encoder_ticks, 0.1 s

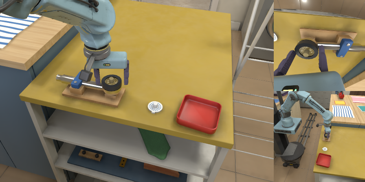R joints 38 44 26 85 -39 66 -42, 596 -222 69, -1 0 -100, -30 96 1, 69. Torso joints 456. Base. Camera 103 -461 515, 72 19 -67, 27 -96 2
2480,2551,2340,3015,1601,2799,1573,69,456,0,0,2048

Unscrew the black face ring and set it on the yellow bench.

2423,2557,2264,2979,1660,2799,1839,69,456,0,0,2048
